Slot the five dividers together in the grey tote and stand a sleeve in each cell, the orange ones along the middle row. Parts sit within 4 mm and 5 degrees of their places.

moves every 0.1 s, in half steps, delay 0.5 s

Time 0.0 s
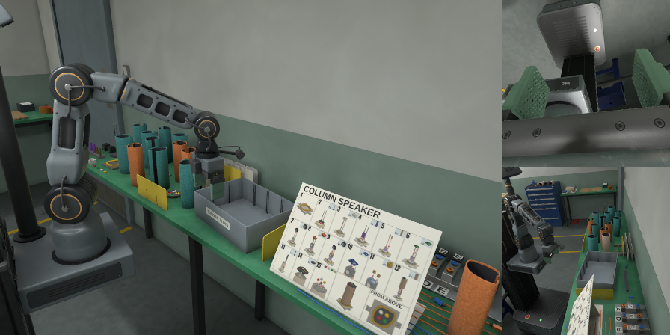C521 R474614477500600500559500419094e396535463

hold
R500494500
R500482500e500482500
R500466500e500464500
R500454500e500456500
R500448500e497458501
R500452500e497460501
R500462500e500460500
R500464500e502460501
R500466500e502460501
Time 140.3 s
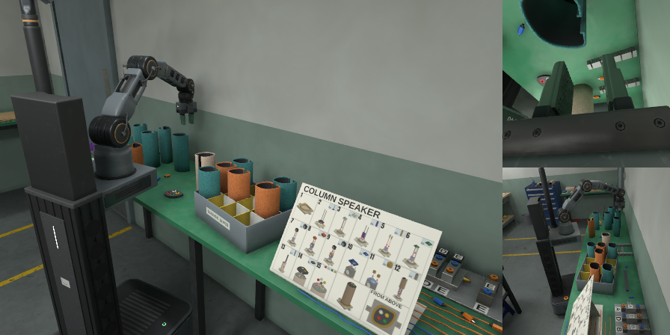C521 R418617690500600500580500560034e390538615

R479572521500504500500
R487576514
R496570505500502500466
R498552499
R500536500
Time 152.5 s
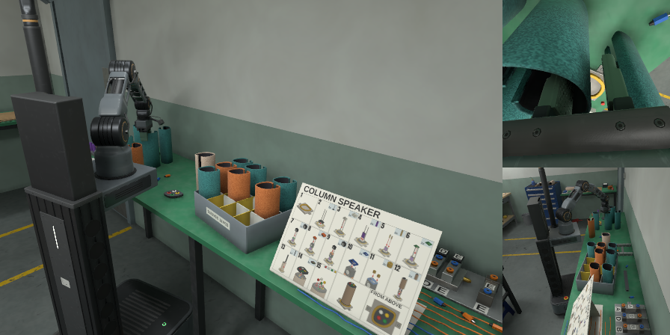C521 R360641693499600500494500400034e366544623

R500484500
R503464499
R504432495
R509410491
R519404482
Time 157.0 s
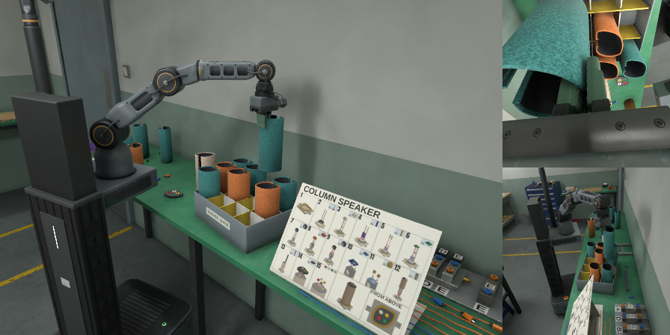C521 R516584552500600501431500428007e432544557

R500550500
R500586500500502500500
R497612501500504500500
R497614501500504500500
R500600500
R501600498
R500606500
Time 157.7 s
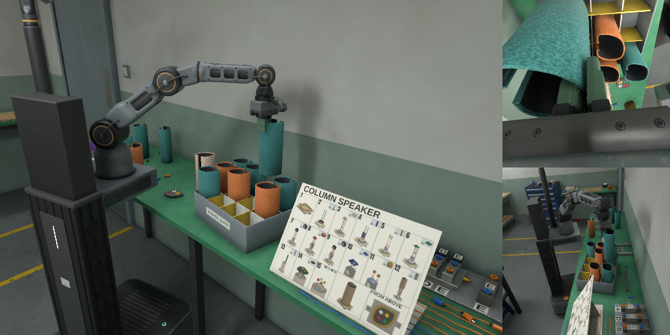C521 R516590552500600501431500428007e432544557

R500600500
R499590502
R499560502
R500528500500500500513
R498508499
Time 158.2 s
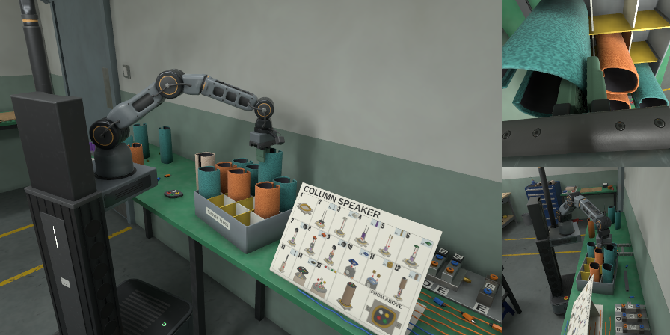C521 R516620552499600500429500430007e434547557

hold
hold
hold
hold
hold
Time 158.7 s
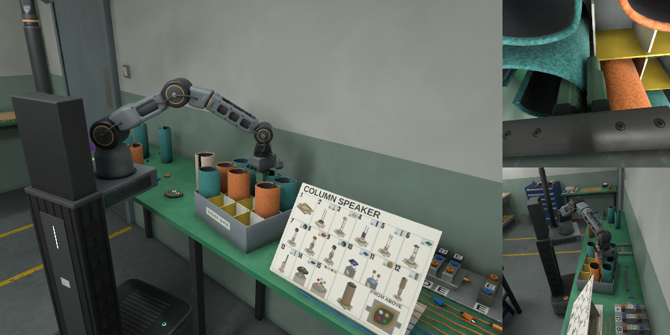C521 R516639553499600500429500430007e439554557

hold
R500478500
R500454500501500498514
R498436504
R491430509
R475438526499498502500
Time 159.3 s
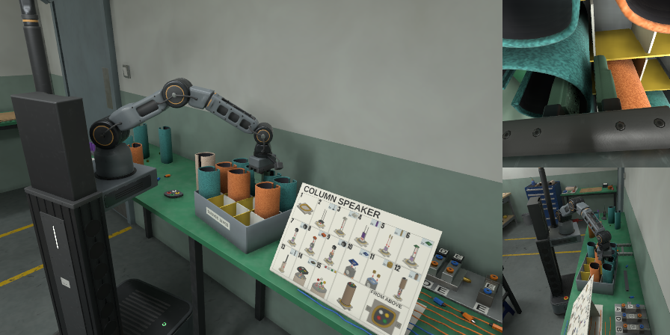C521 R515640553499600500429500430020e439554557

R458448542499494502500
R441458561500486500500
R425466576500476500500
R415474584500464500500
R409482588500456500500
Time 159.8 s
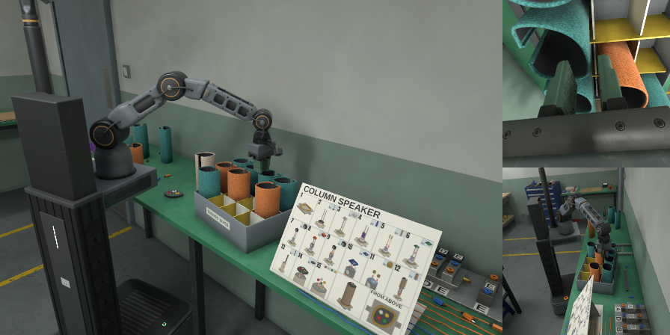C521 R514625554500600501429501430031e435548557

R404488588501448503500
R402490585501444503500
R401494582500444500500
R397498580500444500500
R394500577501444503500
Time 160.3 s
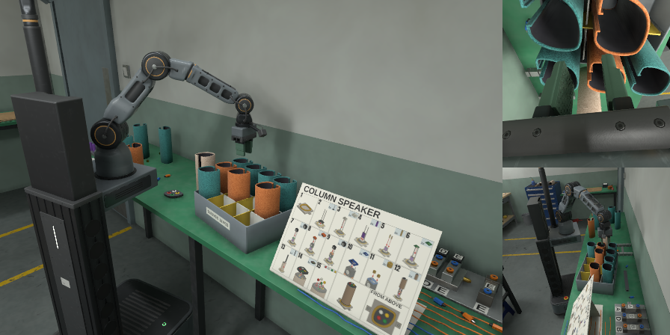C521 R495616573501600500447500415034e420532565

R390500572501444503500
R388502567502444501500
R386504562502442501500
R383504558502442501500
R380504555499444502500
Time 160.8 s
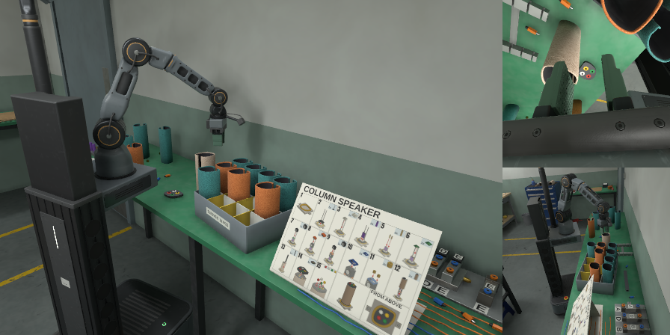C521 R467614596500600500496500400034e400520571

R378504549499444502500
R376504544502442501500
R374504539502442501500
R374502534501444503500
R375502533501448503500
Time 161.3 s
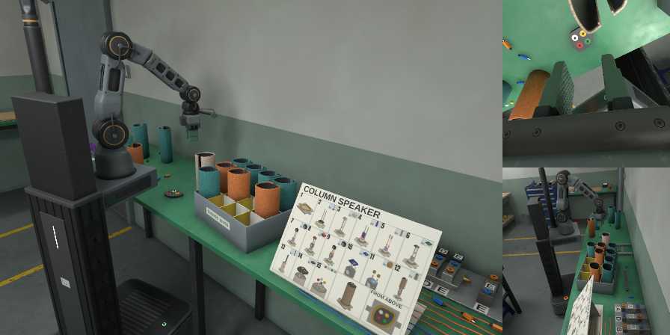C521 R435614613500600500548500412034e382515570

R372504529499456502500
R373504527499466502500
R380504526501476503500
R408502519501488503500
R438500511
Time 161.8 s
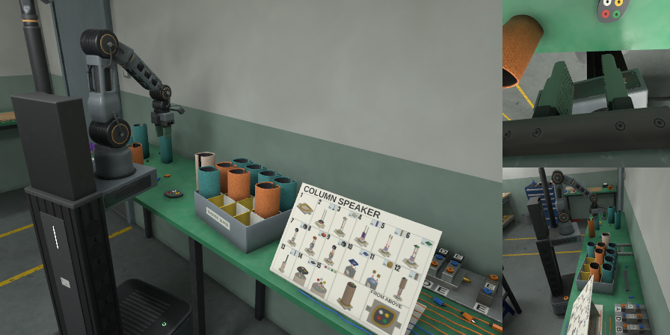C521 R401615623500600500586500448034e371514563

R468500507501498503500
hold
hold
hold
hold
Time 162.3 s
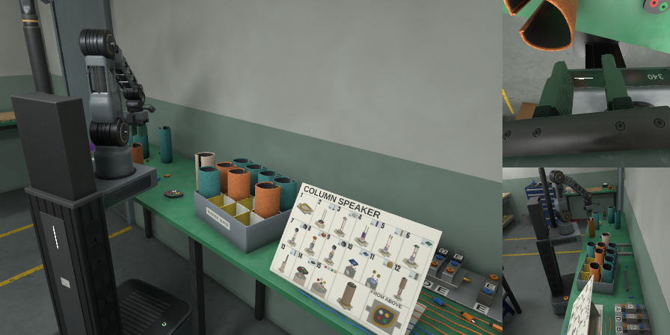C521 R371616629500600500595500470034e370514561

hold
hold
R502502501
hold
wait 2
R502512510
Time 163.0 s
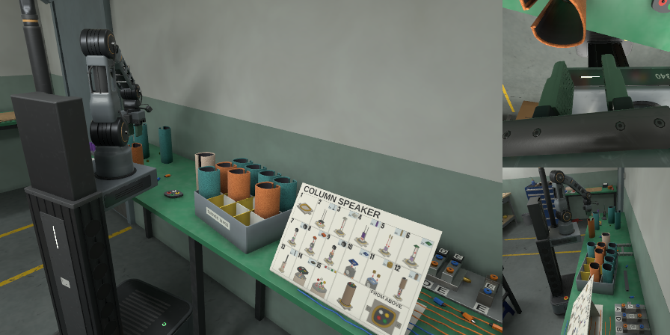C521 R369616629499600500595501470034e370514562

R504528520
R507552528498498499500
R508572530498496499500
R506576520500496500500
R501568507502498501466
R498554499
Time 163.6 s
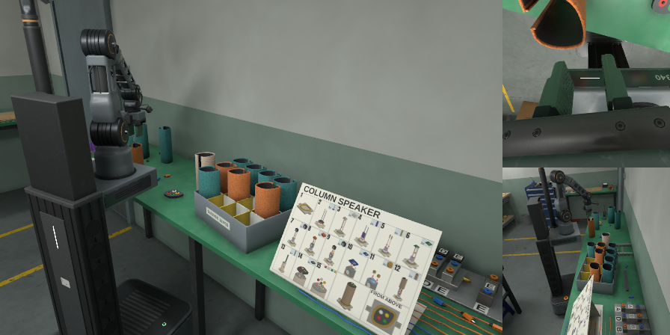C521 R369617630499600500595501470034e370514564

R500538500
R500520500
hold
hold
hold
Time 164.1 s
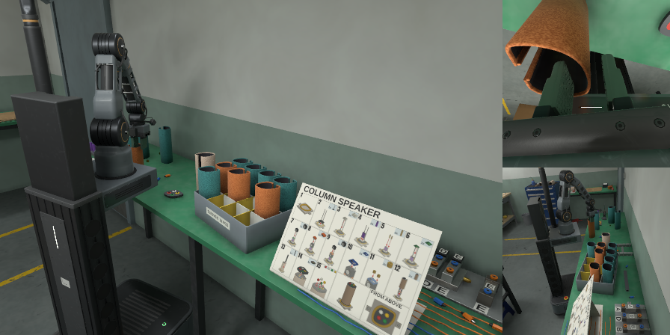C521 R371635636499600499596501472034e371517584

hold
hold
R503484499
R503464499
R506436496
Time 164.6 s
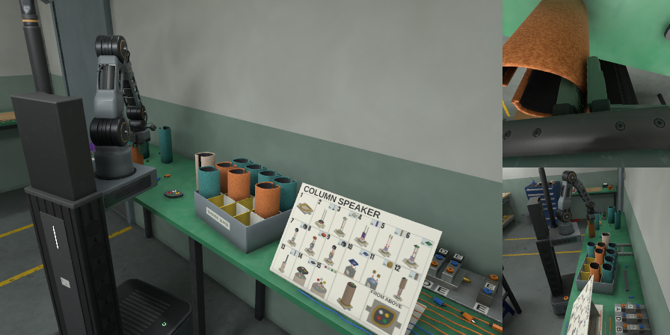C521 R371640636499600500596501472007e371519589

R511414496
R521406492
R533406486
R547406480
R560412475499502497500
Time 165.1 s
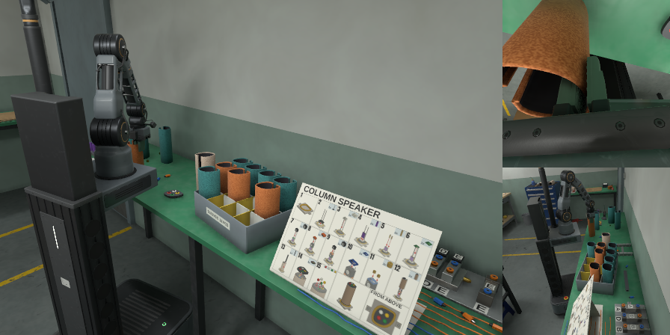C521 R371635635499600500596501472007e371518585

R572420469499508497500
R578430464500514500500
R586440456500522500500
R591446450498532499500
R594454444498542499500
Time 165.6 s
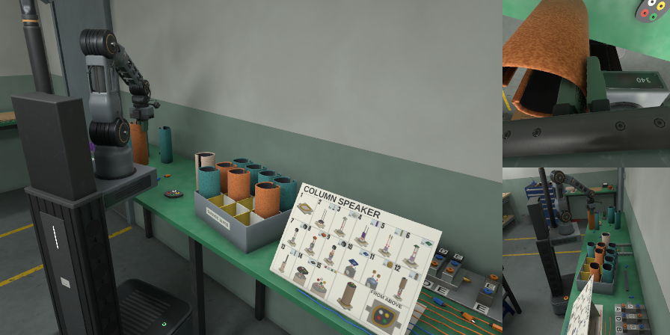C521 R380609632499600500596501472007e371514563

R597462441499550497500
R601470434499556497500
R602476432500558500500
R603482429500560500500
R602486426498562499500
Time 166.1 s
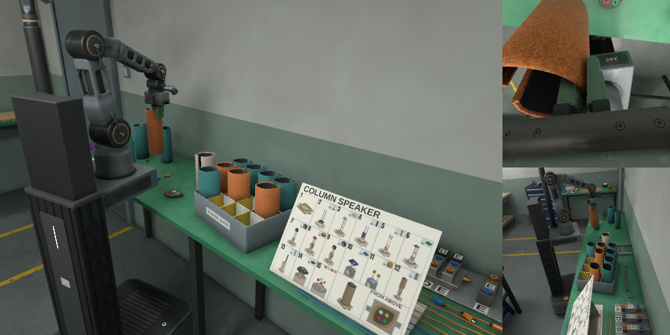C521 R403592621499600500588501453007e365515550

R601490423498560499500
R600494421498560499500
R601498419498562499500
R599500418498564499500
R597502415501564498500
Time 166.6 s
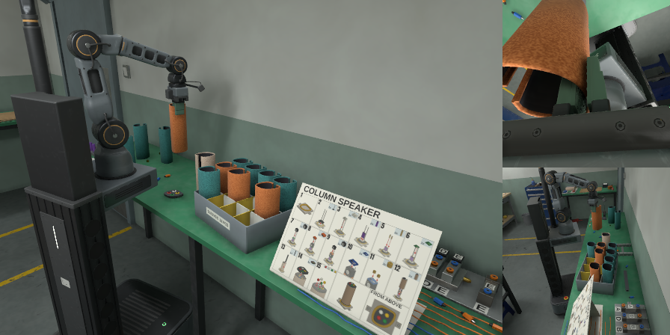C521 R430584602499600501552501414007e361515555

R596502412501562498500
R596502412498564499500
R595502414498562499500
R593504413500558500500
R592504410500550500500
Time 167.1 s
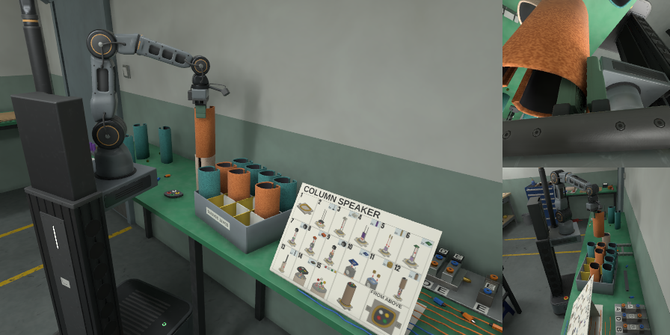C521 R457583581499600500496500400007e374514563

R591504412498538499500
R585504416499526497500
R563506434499514497500
R542508458
R520506481
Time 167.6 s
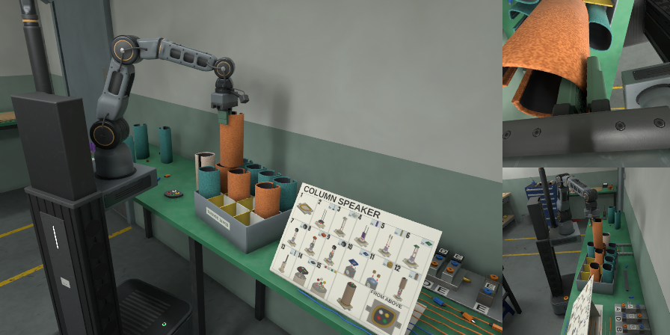C521 R482583557499600501443500418007e397519561

R507502494
hold
hold
hold
hold
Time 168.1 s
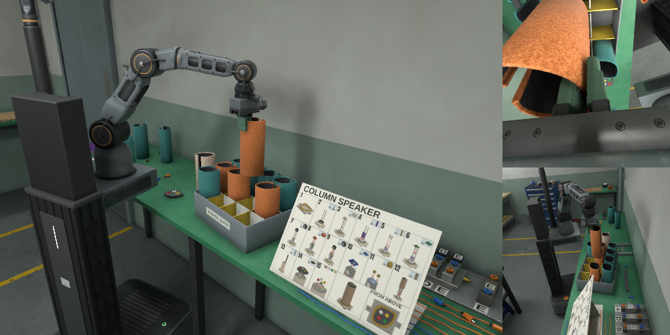C521 R499584540500600500431500428007e415529554

R500500500
R501500498
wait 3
R500522500
R500550500
R500586500
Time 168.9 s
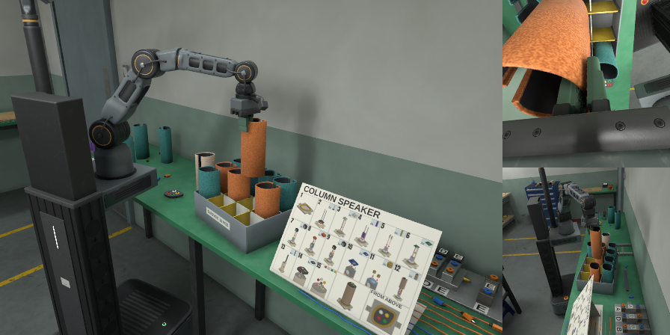C521 R500584539500600500431500428007e416529553

R500612500
R500612500
R500602500
R497600501
R497604501
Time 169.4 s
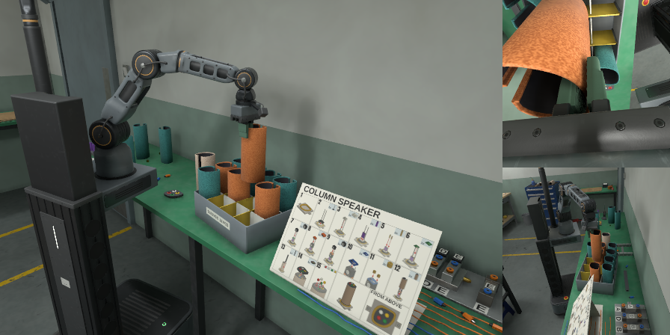C521 R500592539500600500431500428007e417530553

R500600500
R500588500
R500560500502498501500
R500530500502498501513
hold
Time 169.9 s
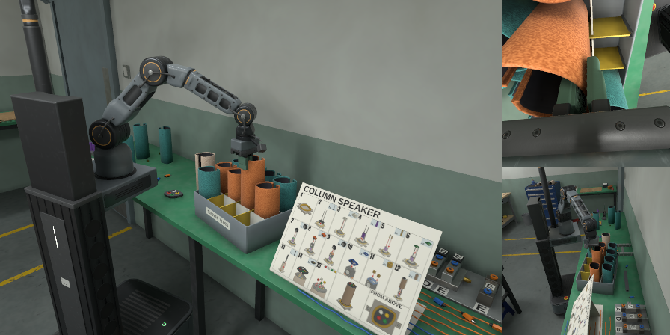C521 R499623539500600500431500428007e423535552

hold
hold
hold
R500500500
hold
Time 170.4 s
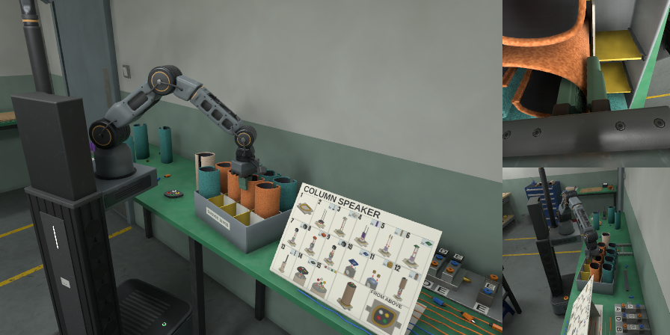C521 R499639539499600501431500427007e430542551

hold
hold
hold
R500480500
R499458502498500499514
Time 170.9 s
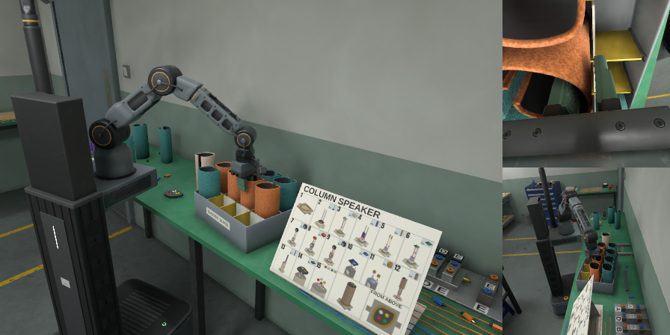C521 R499640539499600501431500427020e430543551

R497440503
R490434508
R470438528
R446448550
R427460568
R416470578502498501500
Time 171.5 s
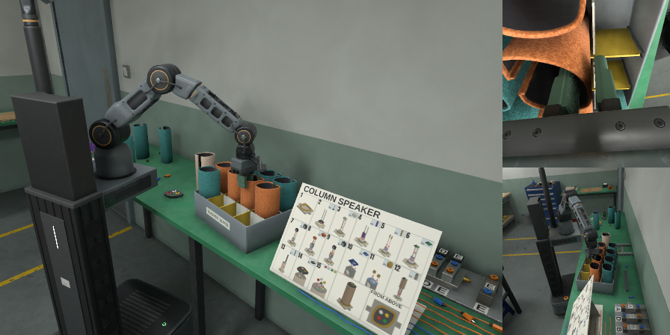C521 R499635539500600500431500427020e428540551

R410478582
R406484584500496500500
R406488584500494500500
R406492584
R407494583501496503500
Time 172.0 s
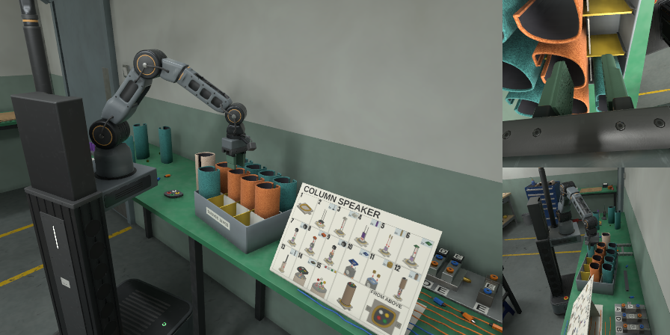C521 R489620549500600500431500427034e415528557

R405494582501494503500
R404496584502492501500
R404498584502492501500
R404498584502494501500
R402498583501494503500
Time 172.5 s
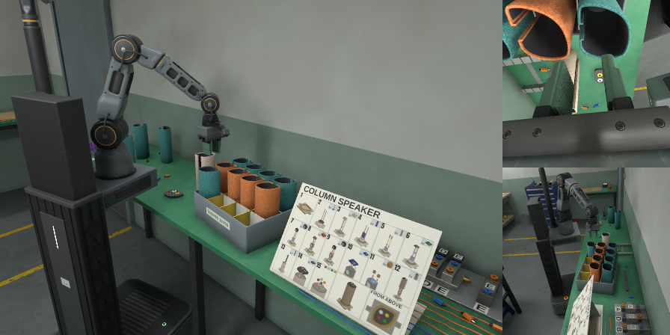C521 R463615572501600500434500425034e393517564

R401500580499494502500
R401502580500494500500
R401502580502494501500
R400502577501494503500
R400502577501494503500
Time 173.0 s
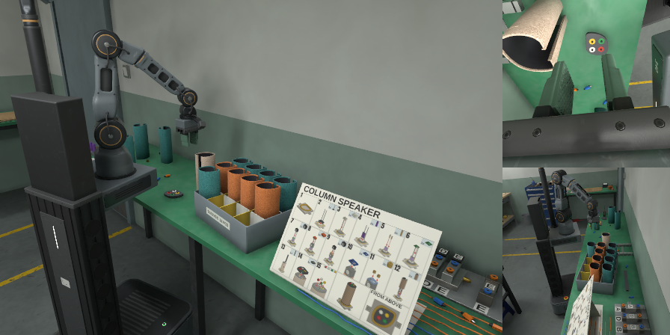C521 R437614594500600500439500421034e375514564

R400502577502494501500
R398502578502494501500
R399502577501494503500
R399502577501494503500
R397504576501494503500
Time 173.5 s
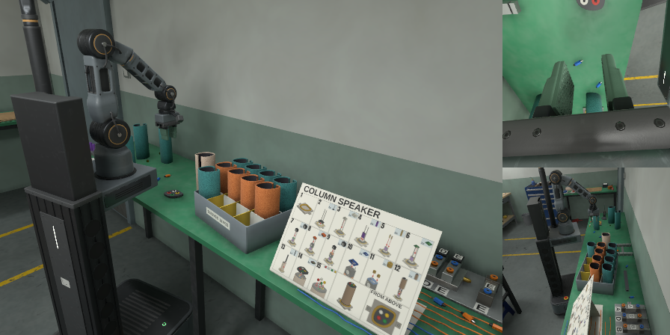C521 R410614615500600499443500418034e369514560

R397504576502492501500
R397502576502492501500
R395502575501494503500
R395504575499496502500
R395504575500496500500
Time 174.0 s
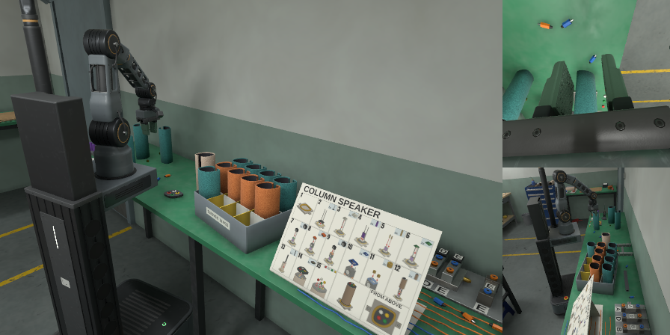C521 R382615636500600499448500415034e372514568

R396502573502496501500
R397502569
R403504567
R425504553
R451502535
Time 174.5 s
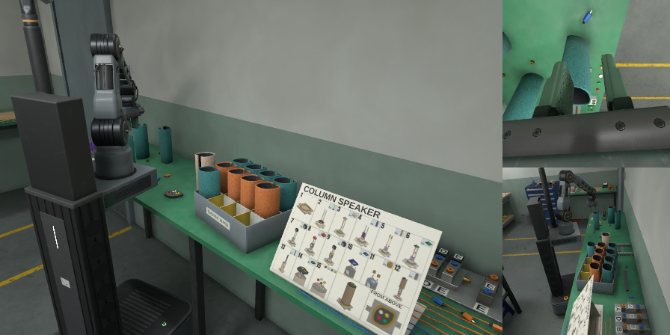C521 R354615656500600499453499412034e366518587

R477502516
R493502506
hold
hold
R506514496
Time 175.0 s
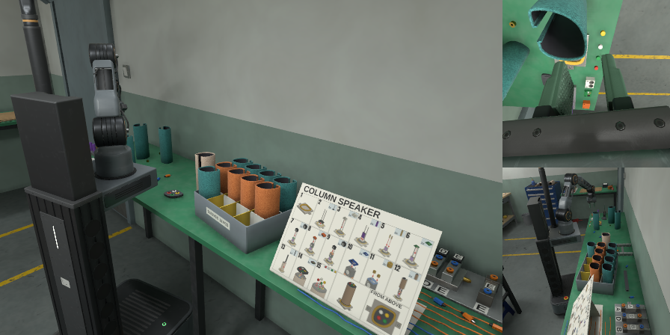C521 R328616673500600499455500411034e355527602

R514530493
R522554490500504500500
R524572487500508500500
R516576490
R506568496500502500466
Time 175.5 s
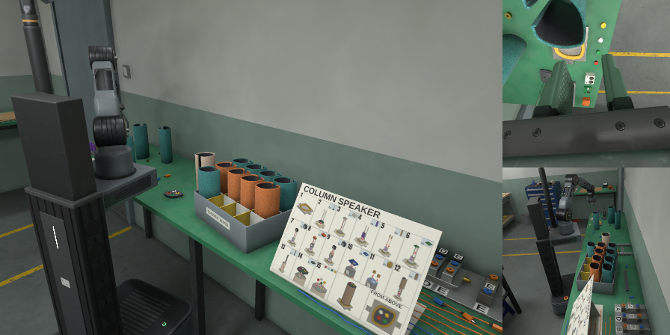C521 R325616675500600500455500411034e354529604

R502554501
R500538500
R501520498
hold
hold
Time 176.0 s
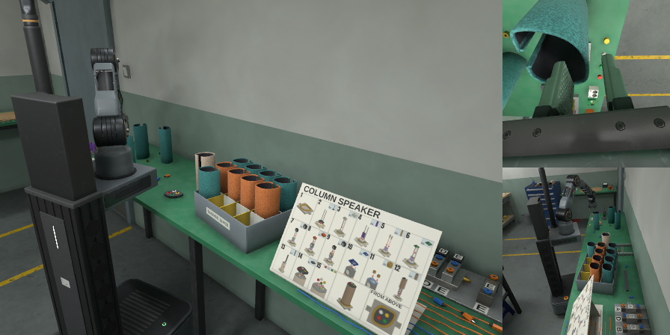C521 R330631673500600500452500413034e354532608

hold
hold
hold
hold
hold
